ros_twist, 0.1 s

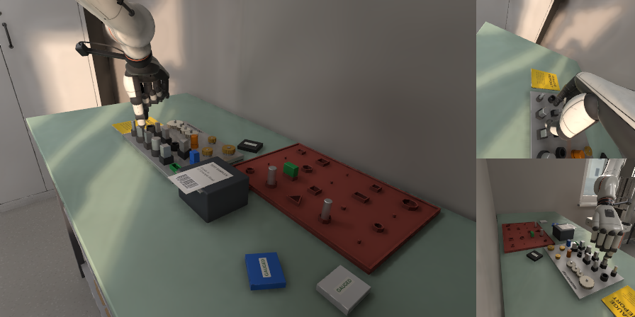R 580 486 95, 0 1 -100, 52 85 1, 23, tips 22 36 176, 22 98 178, 9 62 105, -14 57 94, -31 55 85. Base. Camera 278 -319 394, 57 68 -46, 78 -63 3

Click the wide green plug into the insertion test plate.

twist: {linear: {x: 0.067, y: -0.124, z: 0.029}, angular: {x: 0.00, y: 0.00, z: -0.45}}
gripper: {position: 0.023}
thumb: {thumb_x: 0.000, thumb_y: 0.000, thumb_z: 0.000}
index: {index_x: 0.000, index_y: 0.000, index_z: 0.000}
middle: {middle_x: 0.000, middle_y: 0.000, middle_z: 0.000}
ring: {ring_x: 0.000, ring_y: 0.000, ring_z: 0.000}
little: {little_x: 0.000, little_y: 0.000, little_z: 0.000}
cmd_vel: {linear: {x: 0.000, y: 0.000}, angular: {z: 0.00}}
